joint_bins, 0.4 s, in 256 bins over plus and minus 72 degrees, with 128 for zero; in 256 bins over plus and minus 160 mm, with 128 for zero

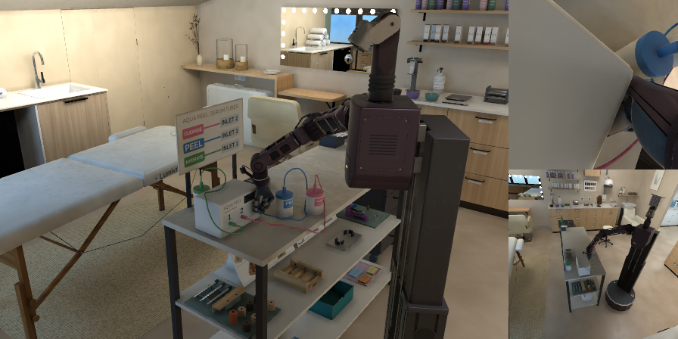R joints 48 61 -83 62 81 -61 134, 416 -442 915, 30 40 -87, -58 -65 -49, 8, tips 9 30 104, 20 50 106, 5 49 106, -8 35 47, -18 35 43. Torso joints 878. Base. Camera 219 1200 1713, 12 -93 -35, -99 -13 0

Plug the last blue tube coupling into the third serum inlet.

127 129 128 131 127 128 130 0 128 128 128 128 128 128 128 128 128 128 128 128 128 128 128 128 128 128 128
